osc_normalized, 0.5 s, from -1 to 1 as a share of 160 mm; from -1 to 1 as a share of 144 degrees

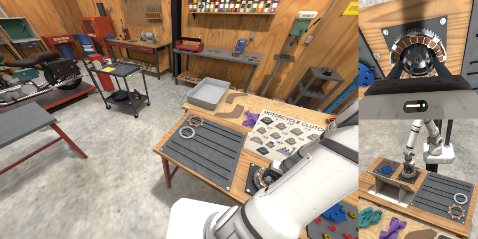R 335 -285 923, -1 0 -100, 45 89 0, 79. Base. Camera 6 164 1584, 73 12 -68, 17 -99 0

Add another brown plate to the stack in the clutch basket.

[0.000, 0.000, 0.000, 0.001, 0.000, 0.000, -0.33, 0.000, 0.000, 0.000]
